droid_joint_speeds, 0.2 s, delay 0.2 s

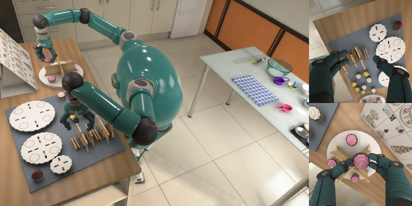R joints 112 66 -70 89 -79 97 -105, 550 -217 148, 1 1 -100, 90 -44 0, 37, tips 0 -27 145, 12 27 147, -12 27 146. L joints 120 113 -70 123 -62 104 40, 340 377 221, 0 1 -100, 100 0 0, 59, tips 0 39 146, 12 -38 146, -12 -38 146. Torso joints 413. Base. Camera 244 1020 981, -22 -69 -69, -97 18 13

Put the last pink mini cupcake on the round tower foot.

[-0.23, 0.09, -0.03, -0.20, -0.11, -0.18, -0.26, 0.83, 0.000, 0.000, 0.000, 0.000, 0.000, 0.000, 0.000, 0.000, 0.000, 0.00, 0.00, 0.00, 0.00, 0.00, 0.00, -0.01, 0.53, 0.000, 0.000, 0.000, 0.000, 0.000, 0.000, 0.000, 0.000, 0.000, 0.000, 0.000, 0.000, 0.00]
